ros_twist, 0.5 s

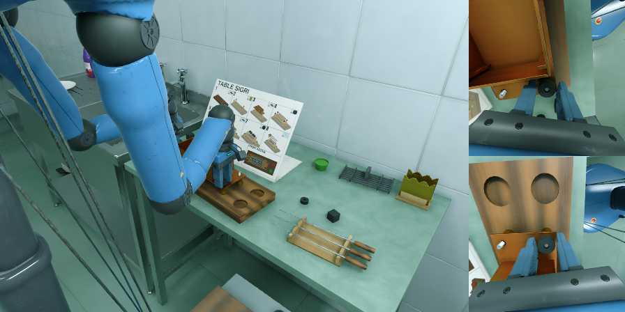R 459 -112 83, 0 0 -100, -100 5 0, 35. L 512 169 83, 0 0 -100, -85 52 0, 35. Base. Camera -246 -651 704, 70 49 -51, 57 -82 0

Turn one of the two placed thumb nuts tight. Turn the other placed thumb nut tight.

right_twist: {linear: {x: 0.000, y: 0.000, z: 0.001}, angular: {x: 0.00, y: 0.00, z: 2.04}}
right_gripper: {position: 0.035}
left_twist: {linear: {x: 0.001, y: 0.000, z: -0.001}, angular: {x: 0.00, y: -0.01, z: 1.98}}
left_gripper: {position: 0.035}
cmd_vel: {linear: {x: 0.000, y: 0.000}, angular: {z: 0.000}}
